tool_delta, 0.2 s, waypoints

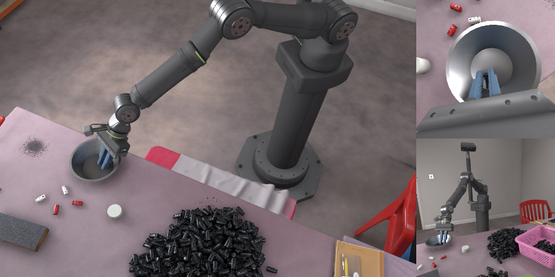R -319 1064 625, -42 83 -36, -65 0 76, 14. Camera 1084, 2 83 56, 100 -2 0

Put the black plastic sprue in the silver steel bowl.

R500500500500500500514
